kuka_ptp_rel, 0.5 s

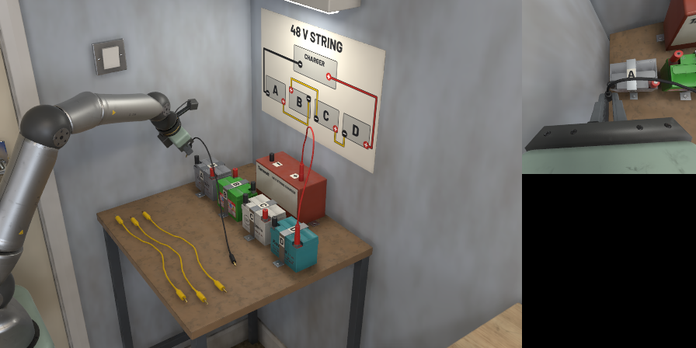R joints 1 26 28 86 -10 36 25, 661 235 948, 50 29 -82, 10 -96 -27, 11. Torso joints 332. Camera -4 -1161 1722, 48 73 -49, 83 -56 -1

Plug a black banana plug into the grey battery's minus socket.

PTP_REL {A1 0.91, A2 -0.14, A3 1.47, A4 2.53, A5 -7.20, A6 -9.35, A7 -11.97}
GRIP(0.4)
